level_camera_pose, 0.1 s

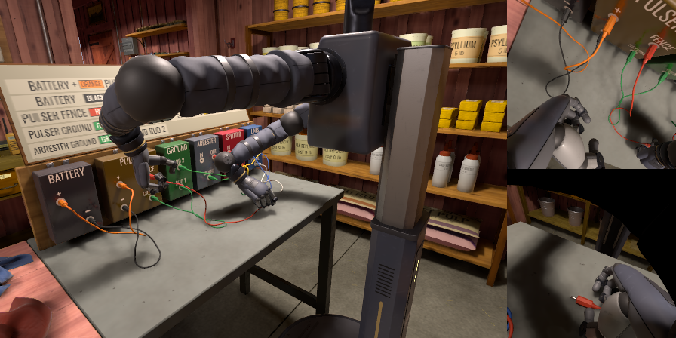R 35 457 969, 25 91 34, 80 0 -59, 17, tips 16 25 106, 17 70 107, 7 43 74, -10 40 66, -21 39 60. L -233 277 759, 74 48 46, 48 -87 12, 16, tips 17 -25 106, 17 -69 107, 6 -44 74, -10 -40 66, -22 -39 59. Base. Camera 471, -1 31 95, 100 2 0
R509614492525591534580500441017t500500500i500500500m500500500r500500500l500500500 L442569440574548546548413512016t500500500i500500500m500500500r500500500l500500500 B500500500

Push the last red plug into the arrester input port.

R509618492525591534580500441017t499500500r500500499l501500499
